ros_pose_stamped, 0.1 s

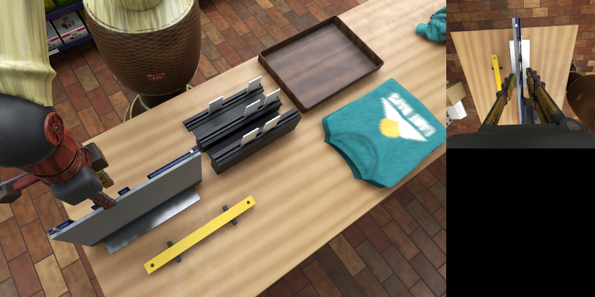R 658 -118 1070, 0 0 -100, -94 -35 0, 28. Camera 830 49 1627, -37 13 -92, 21 98 6
pose: {position: {x: 0.6577, y: -0.1177, z: 1.0705}, orientation: {x: -0.822, y: 0.570, z: -0.001, w: 0.002}}
gripper: {position: 0.0280}

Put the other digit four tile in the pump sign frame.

pose: {position: {x: 0.6400, y: -0.0893, z: 1.0969}, orientation: {x: -0.822, y: 0.570, z: -0.001, w: 0.002}}
